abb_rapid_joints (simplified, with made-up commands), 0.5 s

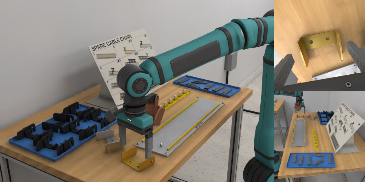R joints -72 -3 108 0 75 159, 234 533 912, 0 0 -100, 100 5 0, 101. Camera -521 1189 1504, 70 -61 -37, -67 -75 -2
MoveAbsJ [-71.9,-2.8,107.8,0.1,74.8,159.0], v10, fine, tool0;
g_MoveTo 101.0;

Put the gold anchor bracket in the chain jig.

MoveAbsJ [-72.0,-2.4,109.7,-0.4,72.3,159.7], v30, fine, tool0;
